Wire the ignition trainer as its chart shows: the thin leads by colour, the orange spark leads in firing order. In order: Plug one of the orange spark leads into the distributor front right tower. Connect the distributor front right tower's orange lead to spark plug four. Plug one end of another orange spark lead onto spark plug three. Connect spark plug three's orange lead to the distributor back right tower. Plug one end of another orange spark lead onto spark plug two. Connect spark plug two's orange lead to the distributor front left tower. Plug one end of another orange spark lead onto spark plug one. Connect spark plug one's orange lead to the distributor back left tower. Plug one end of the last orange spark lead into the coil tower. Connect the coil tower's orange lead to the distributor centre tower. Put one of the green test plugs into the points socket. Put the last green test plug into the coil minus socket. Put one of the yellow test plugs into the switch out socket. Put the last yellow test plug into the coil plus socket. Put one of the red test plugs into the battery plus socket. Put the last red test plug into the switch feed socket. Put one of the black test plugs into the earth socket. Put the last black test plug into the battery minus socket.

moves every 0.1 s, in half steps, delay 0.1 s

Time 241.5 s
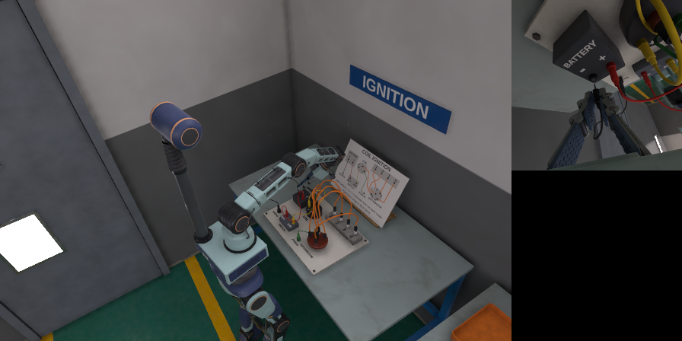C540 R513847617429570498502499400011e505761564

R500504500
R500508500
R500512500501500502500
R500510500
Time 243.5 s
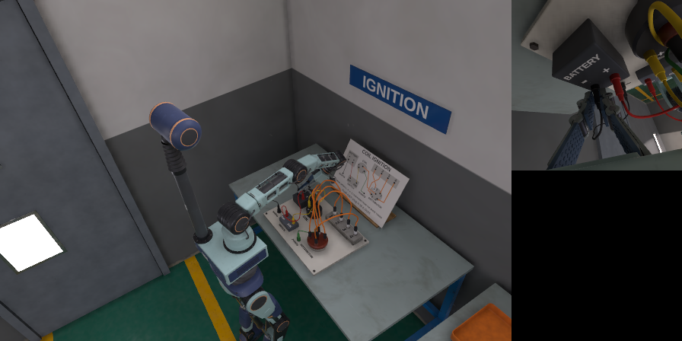C540 R514854617427569499502501400011e506769564

hold
hold
hold
R499498498499502498500
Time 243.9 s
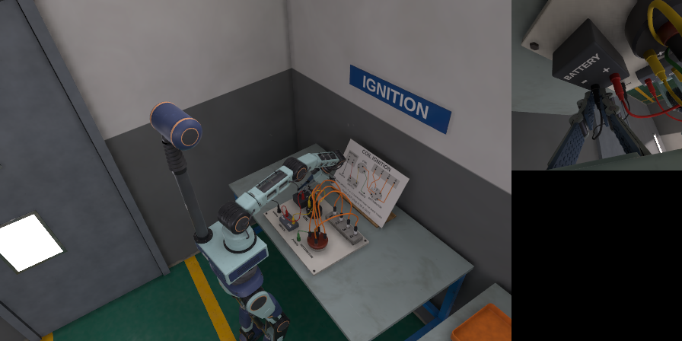C540 R513854617428569499502500400011e506767564

hold
R500498500499500498500
R502498499
hold
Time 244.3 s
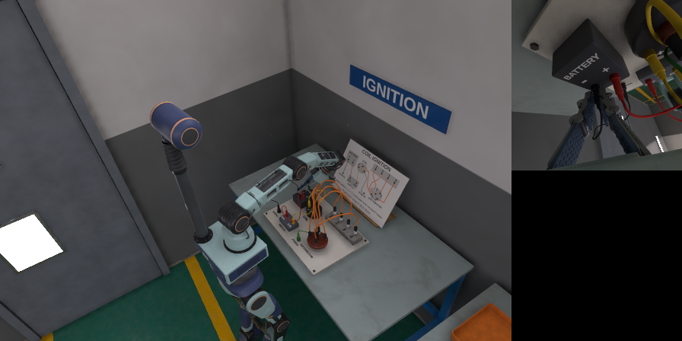C540 R513853617429570499501500400011e505765564

hold
R502498499500500500512
hold
hold
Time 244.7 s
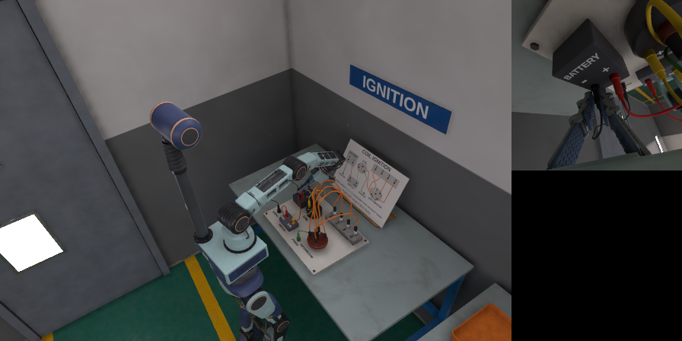C540 R514853617429570499501500400015e505766564

hold
hold
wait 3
R498500501
hold
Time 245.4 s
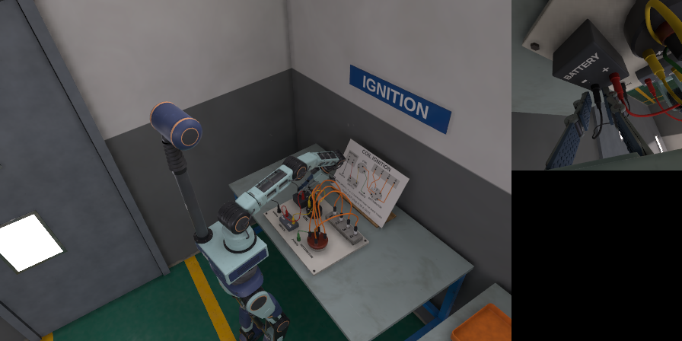C540 R514853617429570499501500400023e505766564

hold
hold
R515480500499500496500
R527456499499498490500
R531436500500496477500
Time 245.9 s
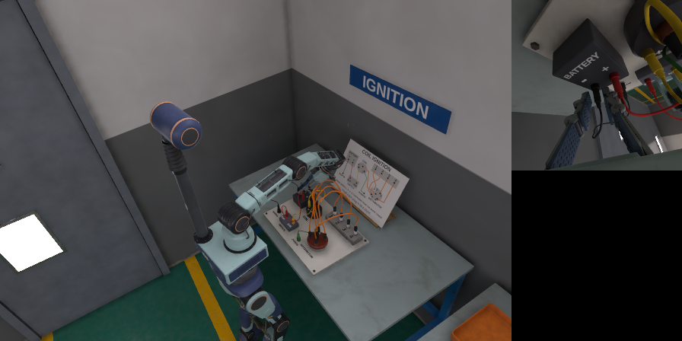C540 R514852617429571499501500400023e505765564

R530422505501492465513
R520410511502490454500
R510404514501490450540
R499410519501492456500
